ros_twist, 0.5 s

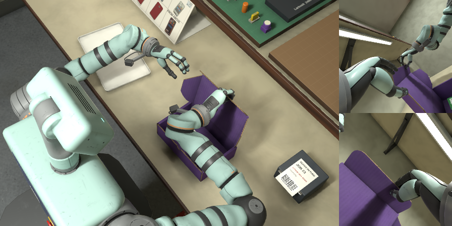R 522 -4 249, 72 2 -69, 69 3 73, 0, tips 13 37 102, 17 46 106, 6 46 106. L 472 170 228, 18 -81 -56, -24 51 -83, 50, tips 13 -8 104, 18 -70 105, 3 -71 105. Base. Camera -35 -471 1312, 31 42 -85, 81 -59 0

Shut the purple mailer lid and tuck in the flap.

right_twist: {linear: {x: -0.004, y: 0.000, z: -0.002}, angular: {x: 0.01, y: -0.10, z: 0.00}}
right_gripper: {position: 0.000}
right_thumb: {thumb_x: 0.000, thumb_y: 0.000, thumb_z: 0.000}
right_index: {index_x: 0.000, index_y: 0.000, index_z: 0.000}
right_middle: {middle_x: 0.000, middle_y: 0.000, middle_z: 0.000}
left_twist: {linear: {x: 0.013, y: -0.003, z: -0.003}, angular: {x: -0.16, y: -0.07, z: -0.04}}
left_gripper: {position: 0.050}
left_thumb: {thumb_x: 0.000, thumb_y: 0.000, thumb_z: 0.000}
left_index: {index_x: 0.000, index_y: 0.000, index_z: 0.000}
left_middle: {middle_x: 0.000, middle_y: 0.000, middle_z: 0.000}
cmd_vel: {linear: {x: 0.000, y: 0.000}, angular: {z: 0.000}}
